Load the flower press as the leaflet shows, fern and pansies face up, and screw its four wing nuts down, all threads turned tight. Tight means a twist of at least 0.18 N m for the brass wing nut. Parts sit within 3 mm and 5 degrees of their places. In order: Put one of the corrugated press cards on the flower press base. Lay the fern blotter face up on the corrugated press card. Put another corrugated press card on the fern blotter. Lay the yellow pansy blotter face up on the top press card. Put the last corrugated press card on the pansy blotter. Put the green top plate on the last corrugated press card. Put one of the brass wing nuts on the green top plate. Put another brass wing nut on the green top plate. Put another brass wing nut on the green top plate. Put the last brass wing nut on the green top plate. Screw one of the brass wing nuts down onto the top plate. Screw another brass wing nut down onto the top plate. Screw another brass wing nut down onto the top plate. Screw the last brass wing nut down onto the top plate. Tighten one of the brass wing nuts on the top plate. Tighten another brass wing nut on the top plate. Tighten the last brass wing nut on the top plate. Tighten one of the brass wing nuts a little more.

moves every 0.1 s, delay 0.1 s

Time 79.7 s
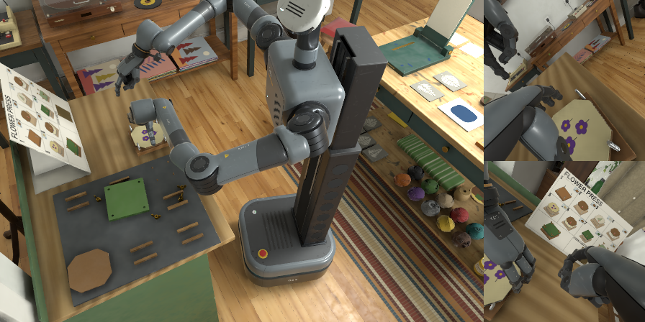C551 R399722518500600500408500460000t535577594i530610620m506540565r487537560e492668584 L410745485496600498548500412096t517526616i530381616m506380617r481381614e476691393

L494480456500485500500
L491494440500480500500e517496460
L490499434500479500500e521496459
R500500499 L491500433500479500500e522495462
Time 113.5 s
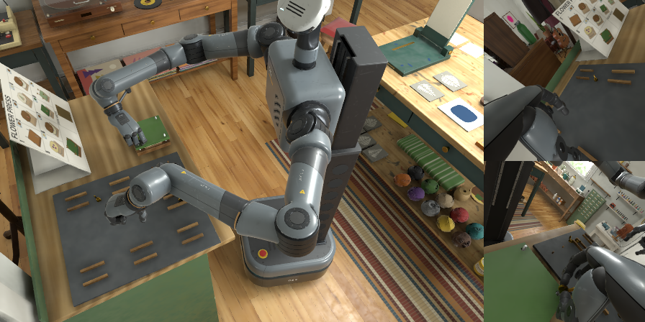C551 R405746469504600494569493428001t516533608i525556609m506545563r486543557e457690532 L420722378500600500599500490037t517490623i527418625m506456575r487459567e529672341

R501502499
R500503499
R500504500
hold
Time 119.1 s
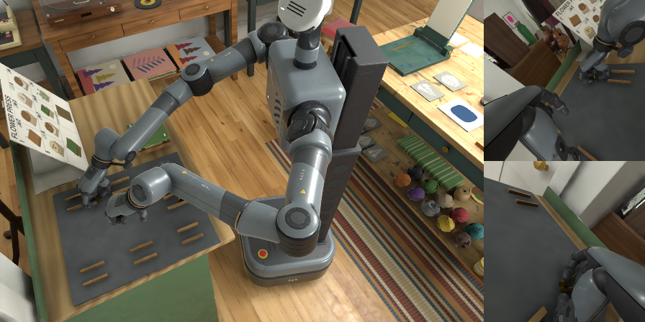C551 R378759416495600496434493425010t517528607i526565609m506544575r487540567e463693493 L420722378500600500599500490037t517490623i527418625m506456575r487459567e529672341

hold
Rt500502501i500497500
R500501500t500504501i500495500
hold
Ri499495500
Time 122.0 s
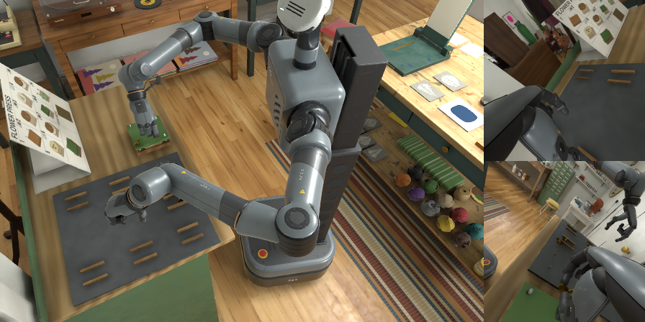C551 R421740475500600493538494408002t517531607i525556609m506545564r487542557e468685561 L420722378500600500599500489037t517490623i527418625m506456575r487459567e529672341

R509505513500491498500
R505508507
R503506504
hold
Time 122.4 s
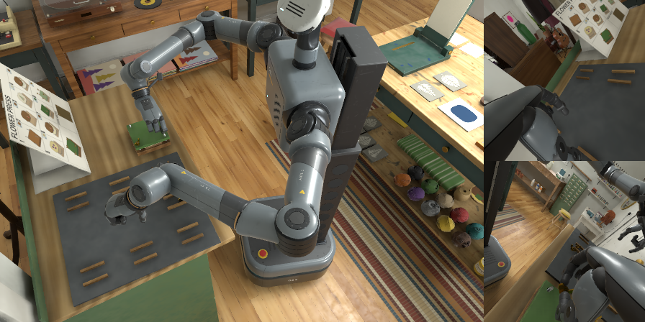C551 R424742481503600493548493413002t517531607i525556609m506545564r487542557e470686564 L420722378500600500599500490037t517490623i527418625m506456575r487459567e529672341

R500500500
hold
hold
hold
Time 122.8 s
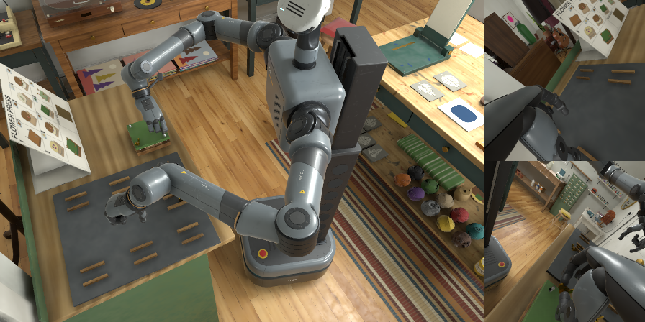C551 R425742481503600493548493413002t517531607i525556609m506545564r487542557e471686564 L420722378500600500599500490037t517490623i527418625m506456575r487459567e529672341

R504502501
R508505501499500500500
R509506501498500500500
R507505501
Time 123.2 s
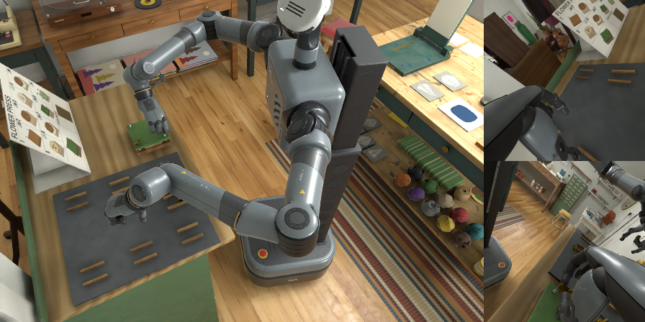C551 R427744481503600492548492413002t517531607i525556609m506545564r487542557e471687565 L420722378500600500599500490037t517490623i527418625m506456575r487459567e529672341

R504505500499500500500
R501504499
R500503498
R500503498
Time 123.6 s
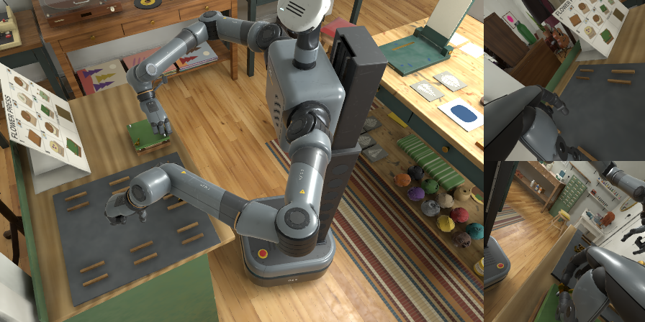C551 R428746481503600491548491413002t517531607i525556609m506545564r487542557e473688567 L420722378500600500599500490037t517490623i527418625m506456575r487459567e529672341

hold
R500502499
R500503500
R500504501
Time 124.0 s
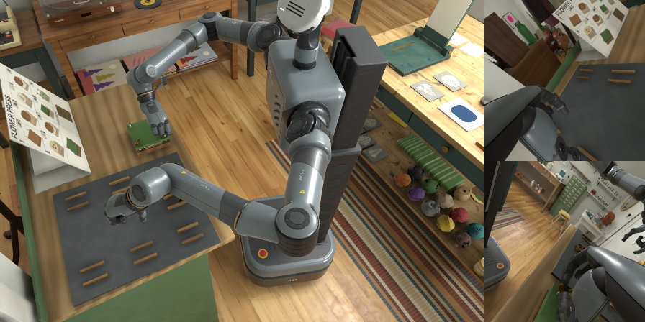C551 R428747480503600491548491413002t517531607i525556609m506545564r487542557e472688566 L420722378500600500599500490037t517490623i527418625m506456575r487459567e529672341

hold
hold
hold
Rt502504498i500496498
Rt500499500i500499500
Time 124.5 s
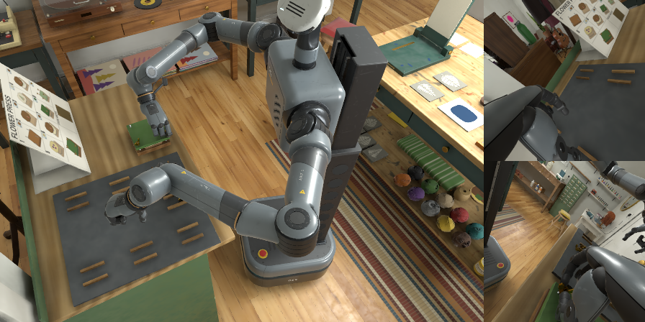C551 R428748480503600491548491413002t517531607i525556609m506545564r487542557e472689566 L420722378500600500599500490037t517490623i527418625m506456575r487459567e529672341

Ri500501500
Rt500498500i500502500
Rt500497500i500503500
Rt500495500i501508500m500499503r500499502
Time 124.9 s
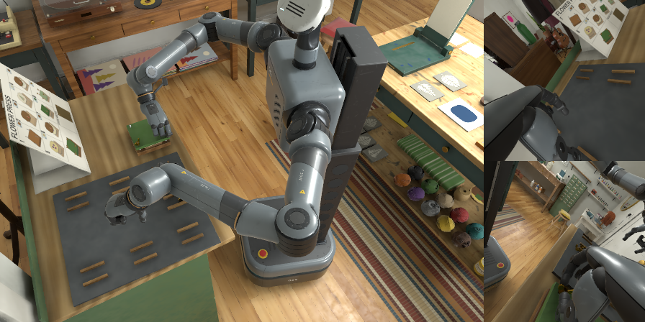C551 R428748480503600491548491413004t517531607i525557609m506545564r487542557e472689566 L420722378500600500599500490037t517490623i527418625m506456575r487459567e529672341

Rt500494500i501510499m500499506r500499505
Rt501497500m500498507r500498506
Ri500504500m500500507r500499506
Rm500500505r500499505
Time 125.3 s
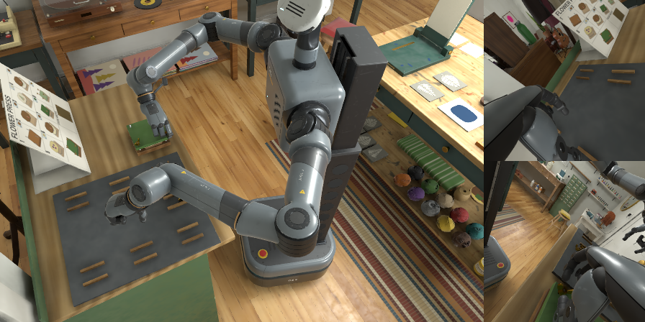C551 R428748480503600491548491413013t517525607i526566609m506544569r487541561e472689566 L420722378500600500599500490037t517490623i527418625m506456575r487459567e529672341

Rm500501504
Rr500500502
R500495500
R501486499e499491501
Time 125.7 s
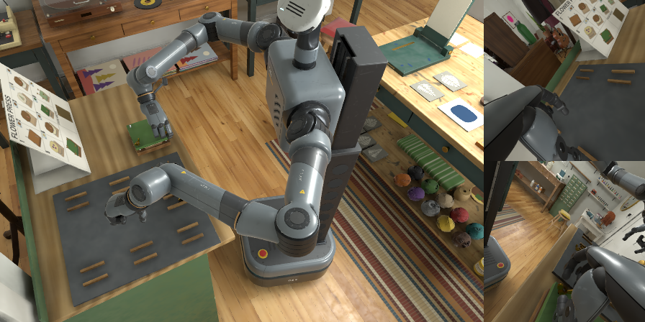C551 R428748480503600491548491413014t518525607i526567609m506544574r487540566e472689566 L420722378500600500599500490037t517490623i527418625m506456575r487459567e529672341

R503482495500504500500
R505484488500511500500
R508489481500519500500
R510494476500525500500
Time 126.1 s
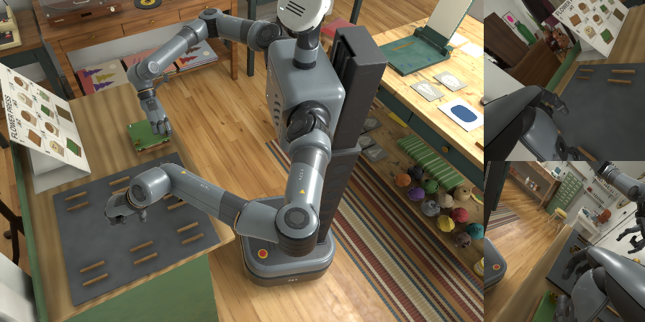C551 R429742478502600491542491410014t518525607i526567609m506544575r487540566e473685567 L420722378500600500599500490037t517490623i527418625m506456575r487459567e529672341

R511498474500529500500
R512500472500530500500
R513500471500530500500
R513500469500530500500
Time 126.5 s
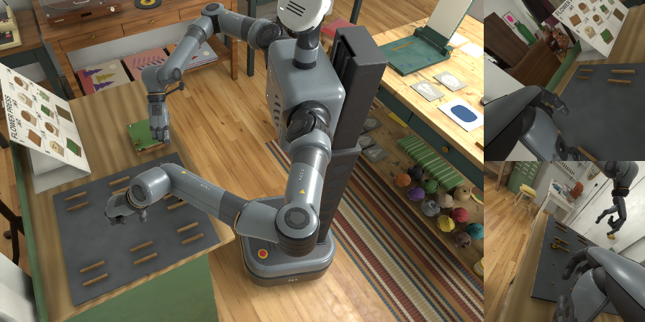C551 R433740467499600492503492400014t518525607i526567609m506544575r487540566e475682571 L420722378500600500599500490037t517490623i527418625m506456575r487459567e529672341

R513500469500529500500
R514500469499529500500
R513500469499530501500
R512500469500531501500
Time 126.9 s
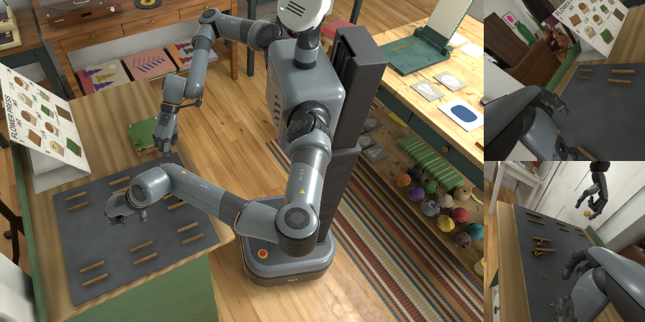C551 R438740454496600494461493408014t518525607i526567609m506544575r487540566e473688566 L420722378500600500599500490037t517490623i527418625m506456575r487459567e529672341

R511500470500531500500
R511500470500531500500
R512500470500530500500e485522448
R513500469500530500500e487517442
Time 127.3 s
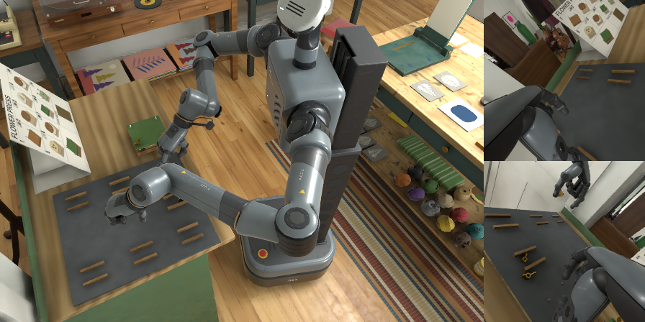C551 R443740442494600496424493435014t518525607i526567609m506544575r487540566e467702550 L420722378500600500599500490037t517490623i527418625m506456575r487459567e529672341

R512500470500530500500e492515438
R512500470500530500500e497513436
R512502472501530500500
R510503476501530500500e507508443
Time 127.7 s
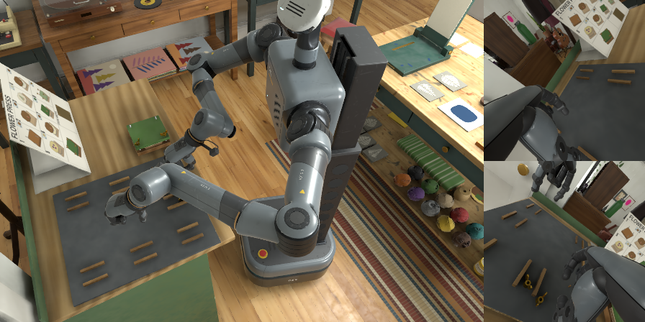C551 R448740429493600499404493474014t518525607i526567609m506544575r487540566e463709525 L420722378500600500599500490037t517490623i527418625m506456575r487459567e529672341

R508510482500523500500e504498459
R506521487500511500500e498488478
R503525493e494485492
R501521497e493486498
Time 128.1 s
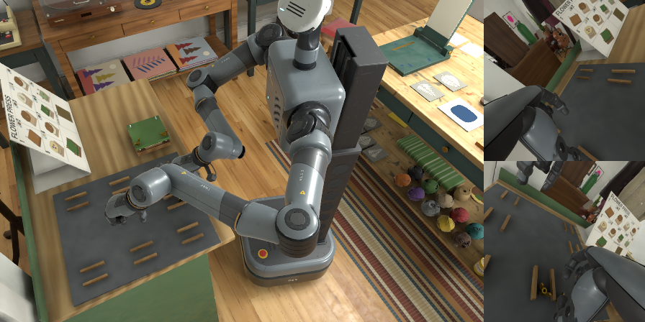C551 R452745420493600502400493506014t518525607i526567609m506544575r487540566e465709507 L420722377500600500599500490037t517490623i527418625m506456575r487459567e529672341

R500513500e495490500
R500505500e498495501
hold
hold
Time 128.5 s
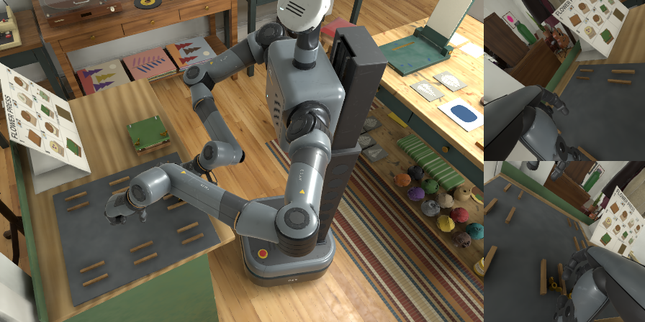C551 R452751419493600502400493506014t518525607i526567609m506544575r487540566e463704506 L420722378500600500599500490037t517490623i527418625m506456575r487459567e529672341

hold
R496503499t500501500i500499499
R492507497t500504499i500496498m500500499r500500499
R492511496500501500500t500501500i500498500m500499500r500500501
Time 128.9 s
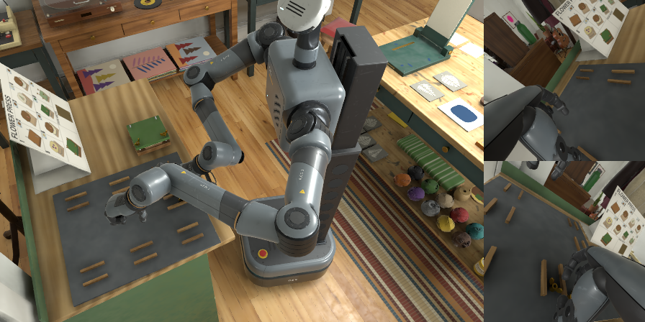C551 R451752419493600502400493506013t518526607i526567609m506544575r487540566e463704506 L420722378500600500599500490037t517490623i527418625m506456575r487459567e529672341

R494512497t500504499i500496499m500500498r500500499
R497512498t500500501i500501501m500500501r500500501
R499511500t500501500i500498500m500501500r500500499
R500508500t500499501i500502501m500500501r500500501
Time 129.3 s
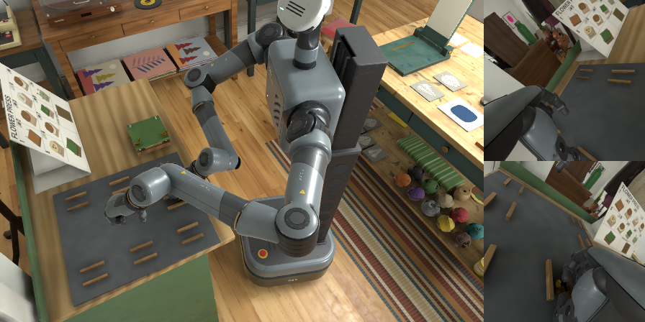C551 R449757418493600502400493507009t518528607i526564608m506544574r487540566e464706505 L420722378500600500599500490037t517490623i527418625m506456575r487459567e529672341

R500506500
hold
hold
Rt500502500i500497500
Rt500505500i500495500
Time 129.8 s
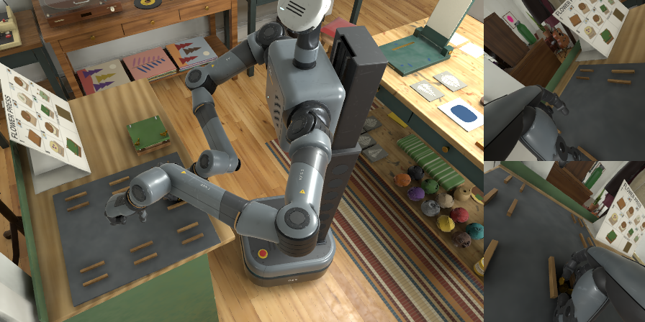C551 R449759418493600502400493507010t518528607i526565609m506544575r487540567e464707505 L420722378500600500599500490037t517490623i527418625m506456575r487459567e529672341

hold
Ri500495500
Ri500495500
Ri500495500
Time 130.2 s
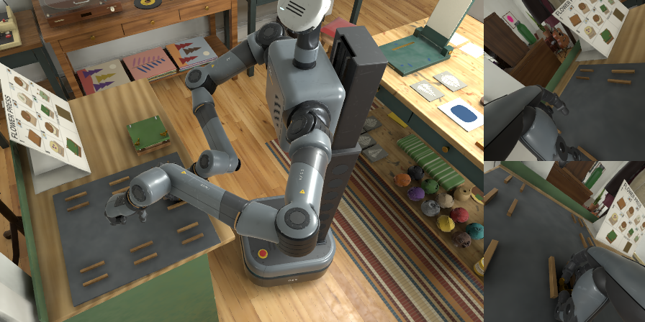C551 R449759418493600502400493507002t518533607i525560609m506544575r487540567e464707505 L420722378500600500599500490037t517490623i527418625m506456575r487459567e529672341

Rt500497500i500499500
Rt500500499i500498498m500500499r500500499
Rt501504498i500496497m500500497r500500497
Rt501507497i500494497
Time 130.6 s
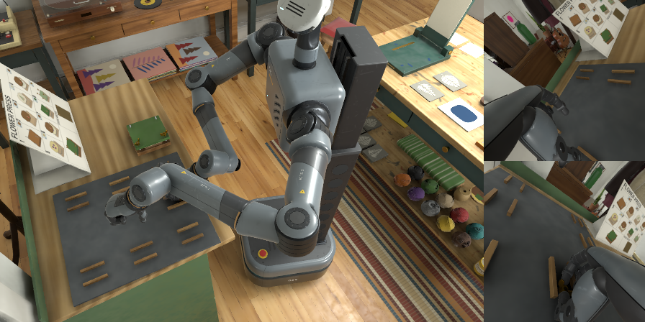C551 R449759418493600502400493507003t517531607i525557608m506544574r487540567e464707505 L420722378500600500599500490037t517490623i527418625m506456575r487459567e529672341

Rm500500497r500500497
Rt501508497i500493497m500500497r500500497
Rm500500497r500500497
Rm500500497r500500497
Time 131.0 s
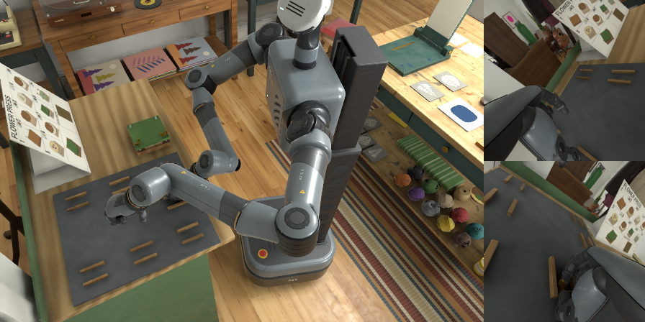C551 R449759418493600502400493507001t517532607i525557609m506544570r487540563e464707505 L420722378500600500599500490037t517490623i527418625m506456575r487459567e529672341

Rm500500497r500500497
hold
R500499500m500500497r500501497
R500495500
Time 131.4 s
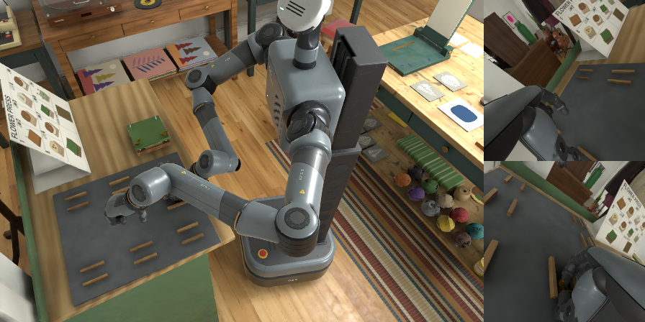C551 R449759418493600502400493507001t517532607i525557609m506544567r487540559e464707505 L420722378500600500599500490037t517490623i527418625m506456575r487459567e529672341

R500490500
R500483501m500501498r500501499e495491502
R499475502
R496465505500499500500
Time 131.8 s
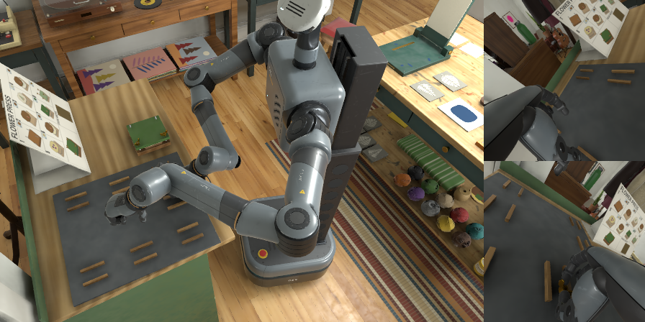C551 R449754418493600501400493507002t517533607i525557609m506545564r487542557e463705505 L420722378500600500599500490037t517490623i527418625m506456575r487459567e529672341

R492460511500496500500
R482471524500487500500
R473487535500478500500e490483560
R468497544500474500500e496482572
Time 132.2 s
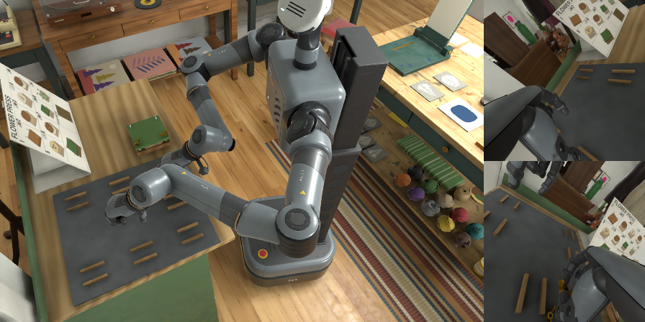C551 R443740425493600500400493493002t517533607i525557609m506545564r487542557e459699513 L420722377500600500599500490037t517490623i527418625m506456575r487459567e529672341

R466500547500473500500e505483575
R465500548500473500500e513481572
R464499547500473500500
R464500547500473500500
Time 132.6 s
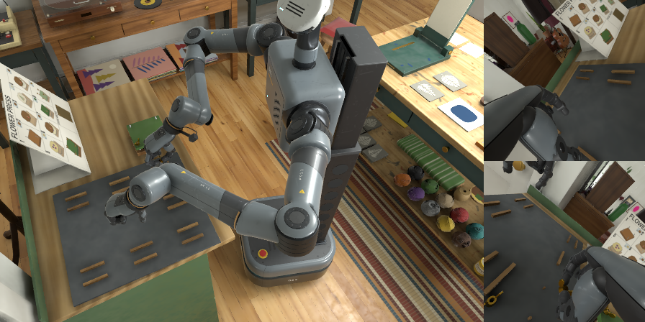C551 R428740445493600498411493455002t517533607i525557609m506545564r487542557e461692544 L420722378500600500599500489037t517490623i527418625m506456575r487459567e529672341

R464501547500473499500
R464501548500473499500
R464499547500473500500
R467499543500475501500
